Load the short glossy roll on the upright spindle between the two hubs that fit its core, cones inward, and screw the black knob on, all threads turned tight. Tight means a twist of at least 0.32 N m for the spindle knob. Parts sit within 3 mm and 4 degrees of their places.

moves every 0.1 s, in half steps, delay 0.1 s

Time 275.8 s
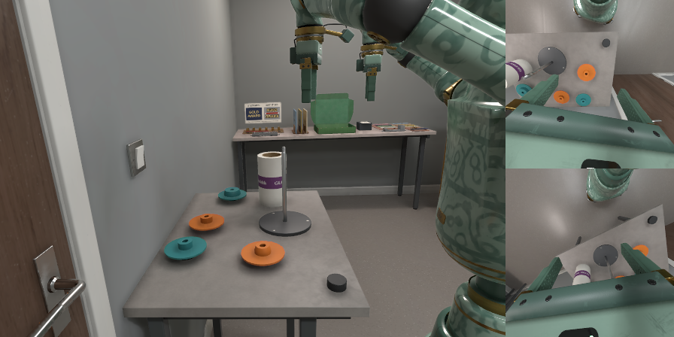C516 R593515501500600501470501405110e646480547 L534510443500600500470500405110e553474375

hold
L501498499 B501499501
B503495504
R500500500 L500500500 B507490509
B510485513
R500500503 B514481517
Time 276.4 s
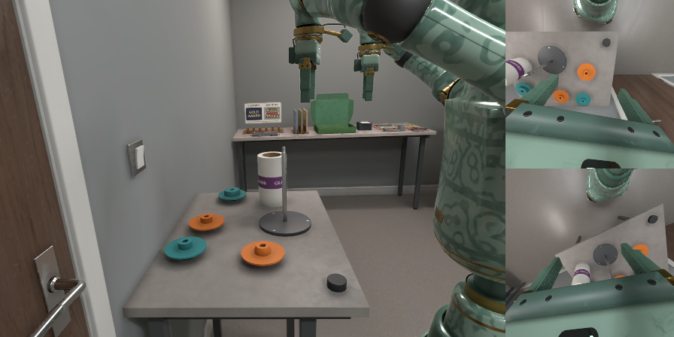C516 R590515504500600501472501404110e641480551 L532510444500600500472500404110e552474377

B517477521
B519473525
B522469528
B525466530
B527464533
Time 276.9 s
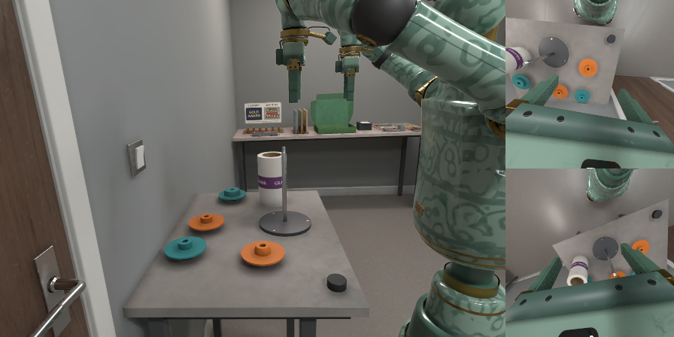C516 R576515515500600501481501402110e622480567 L524510451499600500481500402110e550474385

B528462535
B529460537
B530459537
B530458538
B531458538
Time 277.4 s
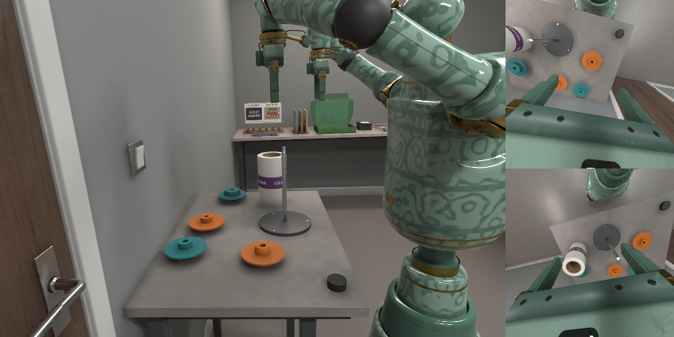C516 R554515529500600501495501400110e593480586 L511510458500600500494500400110e546474397

B530459537
B529461535
B527463534
B526465532
B524467530
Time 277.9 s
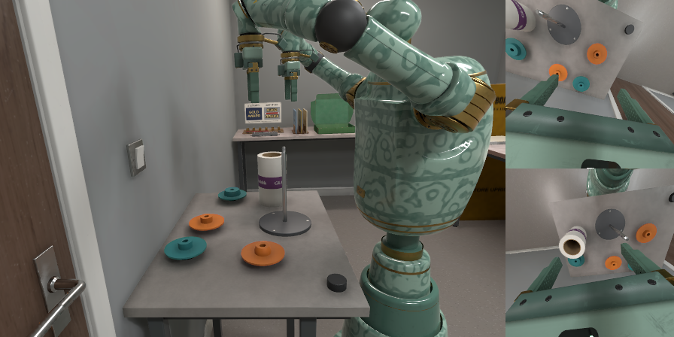C516 R531515540500600501508501400110e562480601 L497510463500600500507500400110e540474407

B521470527
B518474523
B515479519
B512483515
B509487511
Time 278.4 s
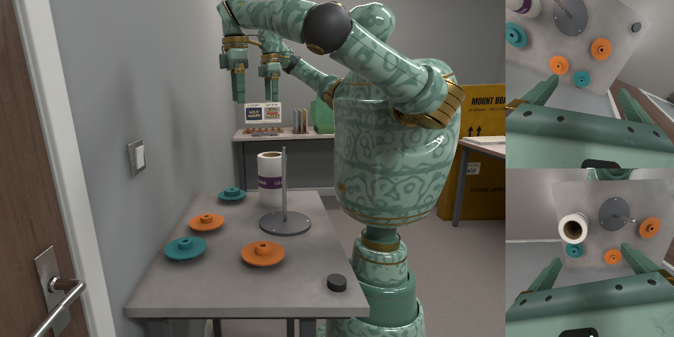C516 R517515544500600501515501401110e545480608 L489511466500600500515500401110e536474413

B506492507
hold
hold
hold
hold
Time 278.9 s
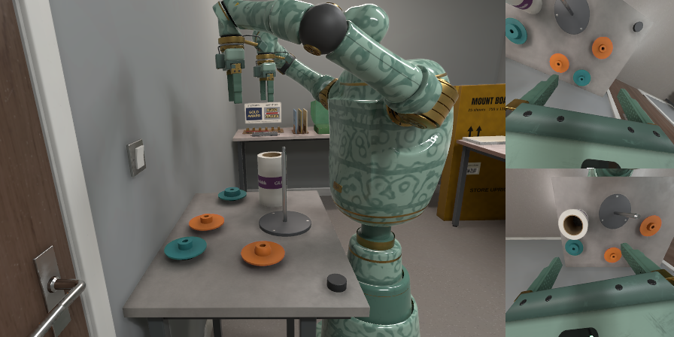C516 R513515545500600501517501401110e539480610 L487510466500600500516500401110e535474414

hold
hold
hold
R500500503500502500488
R486512518500514494500
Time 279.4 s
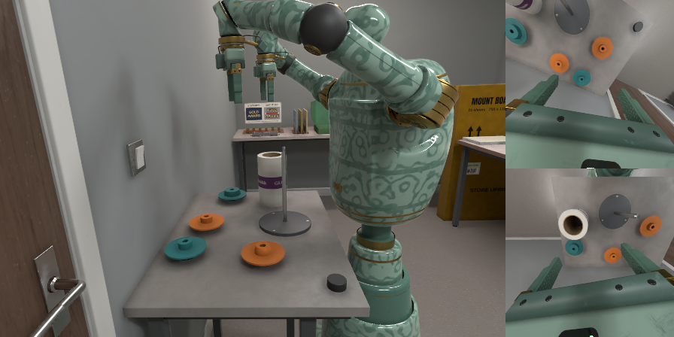C516 R513515545500600501516501401099e539480610 L487510466500600500516500401110e535474414

R468526536499530487500
R453538552498542480500
R444544563499550477500
R442552565497554476500
R444558560494556476500
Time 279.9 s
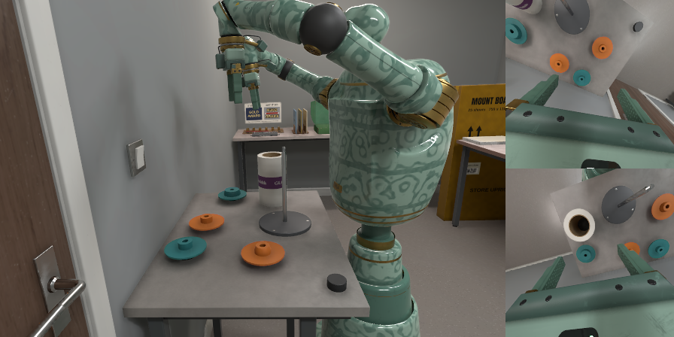C516 R502523557515599497484499401098e539486613 L487510466500600500516500401110e535474414

R446566556493556477500
R449570554491556478500
R453578547489556478500
R457582539486556481500
R461588532483556483500
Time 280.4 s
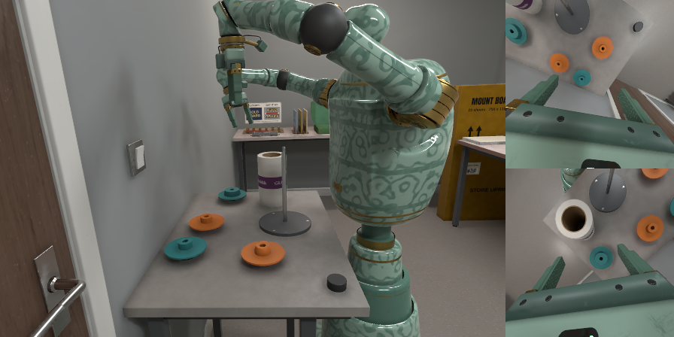C516 R488544571530592474434500425098e537499616 L487510466500600500516500401110e535474414

R466592528482558486500
R470596521481558488500
R474598515478558490500
R477602510476558492500
R481602506476556494500
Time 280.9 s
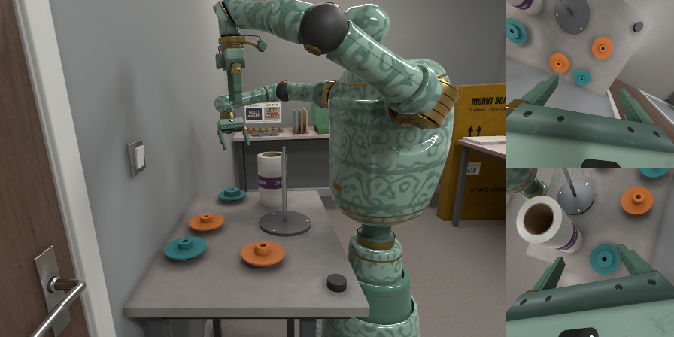C516 R480570576520580444405501467098e539512619 L487510466500600500516500401110e535474414

R481602503476556497500
R481600503474558501500e516534509
R480598504476556503500
R481590506477552504500
R486574505483544505500
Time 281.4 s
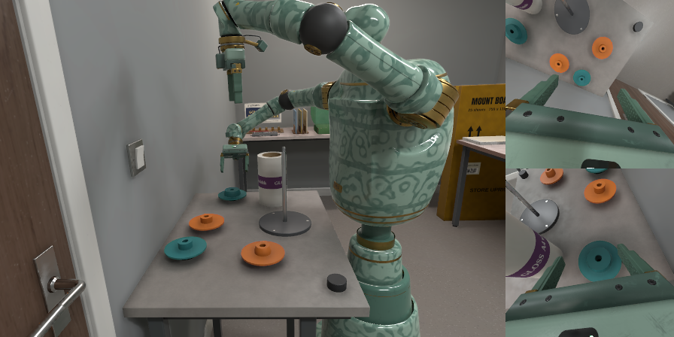C516 R475596577489565425401501515098e543522620 L487510466500600500516500401110e535474414

R488552505488532505500
R494526502494518502500
R497508500
hold
hold
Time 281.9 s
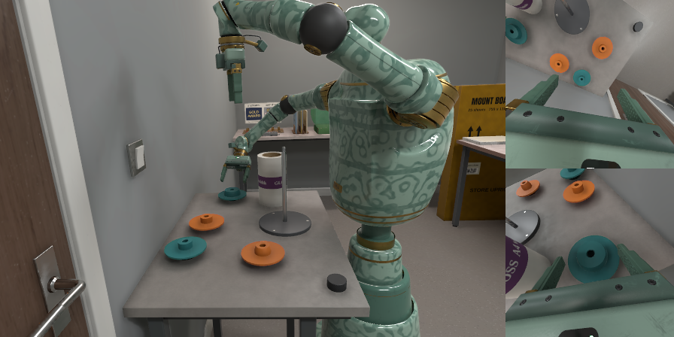C516 R473603578476561424405500530098e543525620 L487510466500600500516500401110e535474414

hold
hold
R501498499
hold
R501498499
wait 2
R497514487
R493532474
R492540473
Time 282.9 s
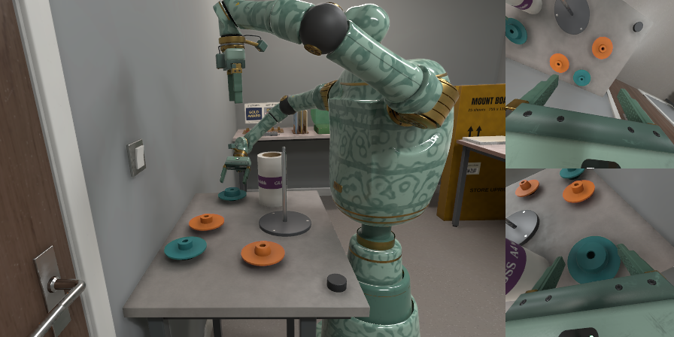C516 R473605576477560424405500530098e543526620 L487510466500600500516500401110e535474414

R494538478
R498534486
R499526490
R499514493
hold
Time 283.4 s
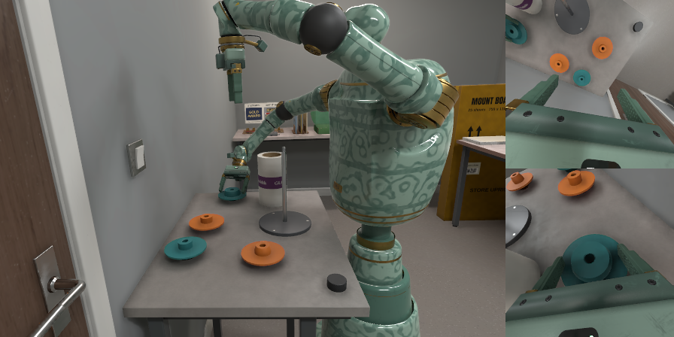C516 R472614571477560424405501530098e538531616 L487510466500600500516500401110e535474414

hold
R501498501500500500471
hold
hold
hold
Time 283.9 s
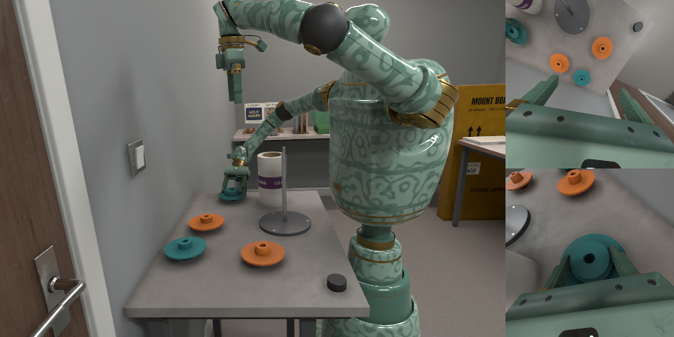C516 R472614571477560424405501530071e538532615 L487510466500600500516500401110e535474414

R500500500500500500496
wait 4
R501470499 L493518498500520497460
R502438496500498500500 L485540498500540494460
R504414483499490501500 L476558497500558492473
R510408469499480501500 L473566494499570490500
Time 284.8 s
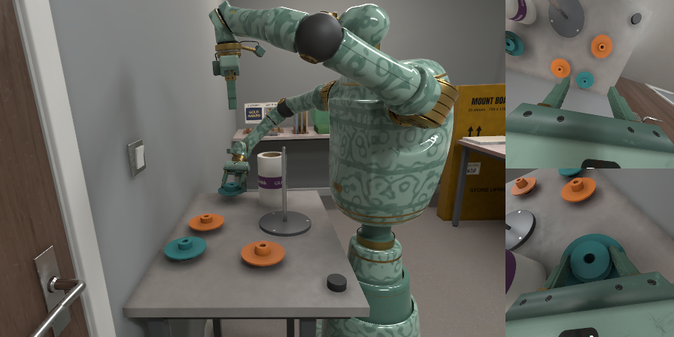C516 R472604570478561424404500527072e541526619 L484518466504600500491500400069e531481415

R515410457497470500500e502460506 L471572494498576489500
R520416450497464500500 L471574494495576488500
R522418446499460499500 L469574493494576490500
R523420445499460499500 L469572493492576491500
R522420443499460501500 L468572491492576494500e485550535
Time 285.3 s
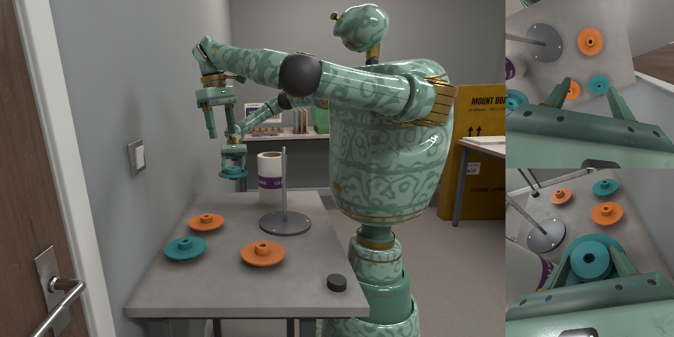C516 R477582558503561421400500497072e539518619 L476537464511599490429501429068e524499423

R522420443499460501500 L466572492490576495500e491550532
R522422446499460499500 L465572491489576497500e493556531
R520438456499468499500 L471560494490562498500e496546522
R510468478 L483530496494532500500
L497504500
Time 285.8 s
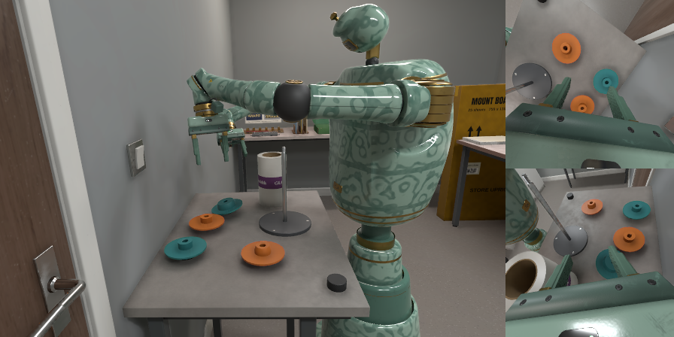C516 R482566547525560424405500469068e533514615 L468553462506597478403501477068e522510430

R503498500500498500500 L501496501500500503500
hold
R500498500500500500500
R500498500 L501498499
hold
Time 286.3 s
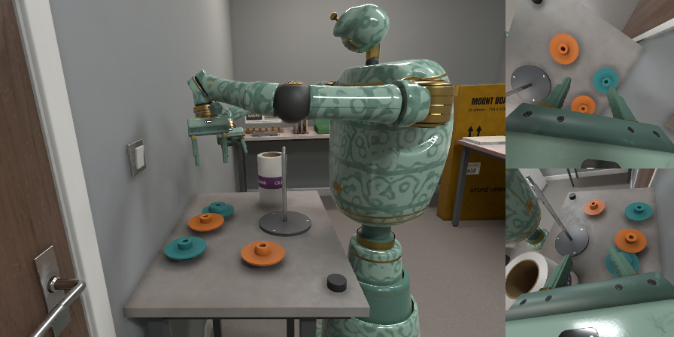C516 R482566547525560424405500468068e533514615 L468553462505597477403500478068e522510430

hold
R488522492500506500530
R474546483500512500500
R462568475500516500500
R455580473500520500500
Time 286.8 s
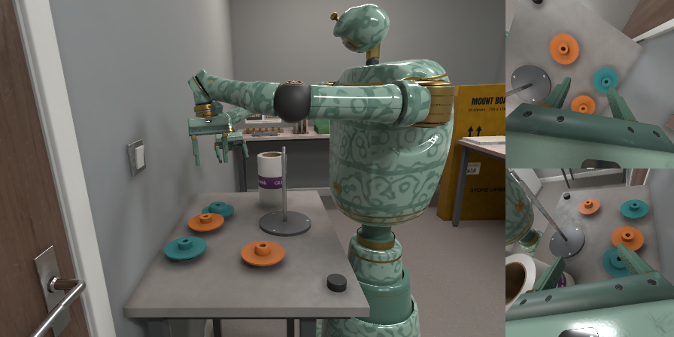C516 R478572544521560423404500474098e531515613 L469552462505597477403500477068e522510430

R451588472500522500500
R451590472501522501500
R452586473501522501500
R456580475501520501500
R466564480501516501500e479534465
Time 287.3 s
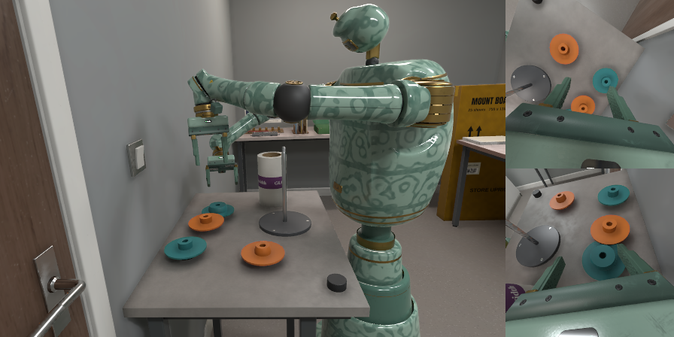C516 R464597536506560420400501493098e521529602 L468552462505597477403500477068e522509430

R474546486501512501500e485524474
R486522494501508501500e491512487
R496508498
hold
hold
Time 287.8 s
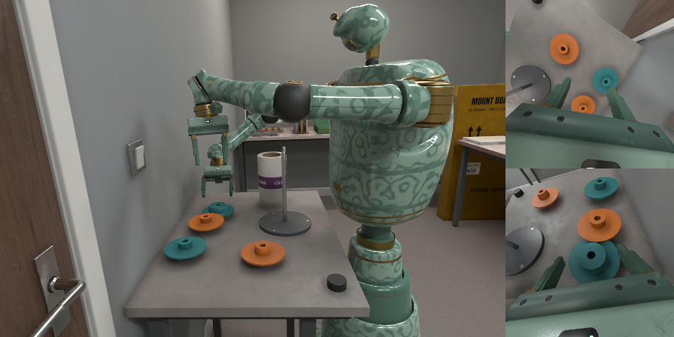C516 R461603534501560420400500499098e519532598 L469552462505597477403500477068e522509430

R501516489
R501534477
R501540475
R500536482
R501532486
